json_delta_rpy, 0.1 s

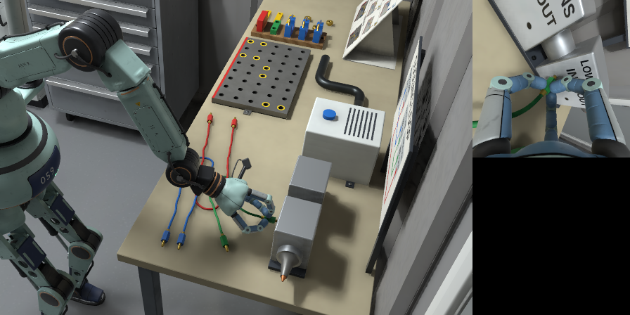R 724 -28 62, 86 9 -51, 35 -83 44, 10, tips 0 -17 133, 5 3 130, -14 8 132. Base. Camera 839 -858 1053, -18 70 -69, 96 28 4

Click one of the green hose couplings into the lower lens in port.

{"arm": {"grip": 0.00, "thumb": {"thumb_x": 0.0, "thumb_y": 1.0, "thumb_z": -1.0}, "index": {"index_x": -2.1, "index_y": -1.3, "index_z": -1.2}, "middle": {"middle_x": 1.5, "middle_y": -1.1, "middle_z": -1.0}}}
